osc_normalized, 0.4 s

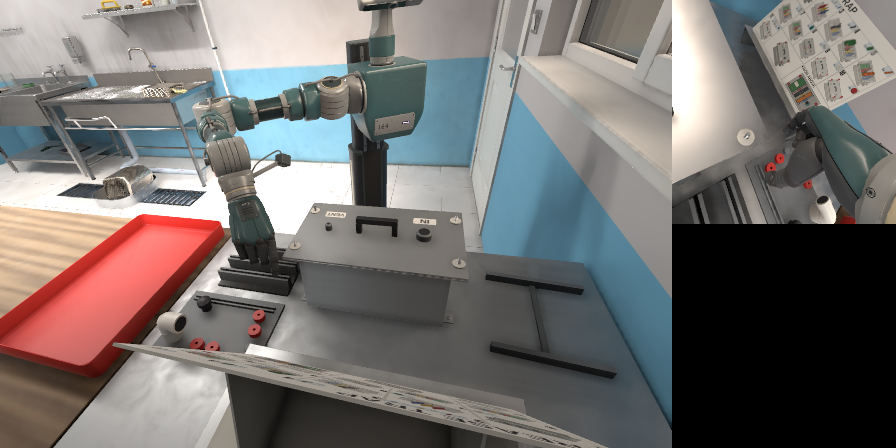R 504 -436 164, 1 1 -100, 99 14 1, 47, tips 15 3 124, 15 85 125, 7 43 74, -10 40 66, -21 39 59. Base. Camera 1012 -395 587, -80 17 -58, 26 96 -9

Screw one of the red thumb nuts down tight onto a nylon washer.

[0.187, -0.468, -0.256, -0.004, -0.006, -0.273, 0.46, 0.000, 0.080, 0.001, 0.001, -0.050, -0.001, 0.000, 0.000, 0.000, 0.000, 0.000, 0.000, 0.000, 0.000, 0.000, 0.000, 0.000, 0.000]
